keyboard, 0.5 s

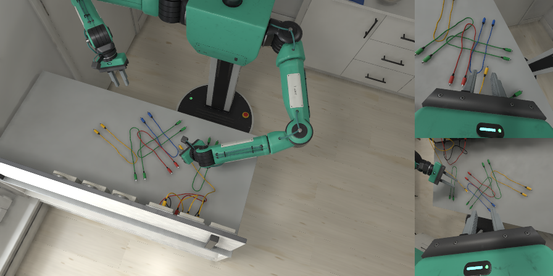R -287 1124 711, 25 90 -37, -97 26 -1, 31. L -31 1357 521, -44 77 47, 72 0 69, 33. Base. Camera 1468, 5 92 39, 100 -6 0

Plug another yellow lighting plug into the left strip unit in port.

L> a6 f37 w12 e6
